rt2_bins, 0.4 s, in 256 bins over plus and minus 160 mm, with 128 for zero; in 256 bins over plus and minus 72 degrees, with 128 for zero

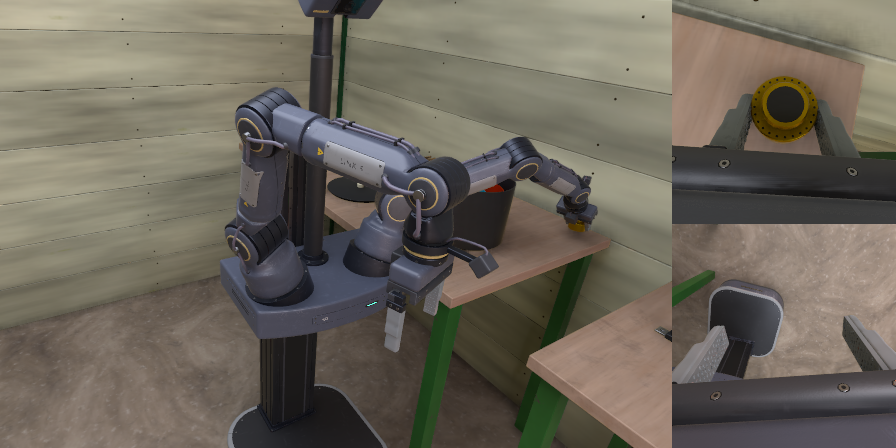R 521 -138 245, -1 0 -100, 34 -94 0, 105. L 182 916 43, -15 67 -73, 98 21 -1, 53. Base. Camera 922 -554 681, -75 49 -44, 52 85 6

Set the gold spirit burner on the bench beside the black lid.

0 128 128 128 128 128 128 12 132 75 187 129 128 139 153 128 128 128
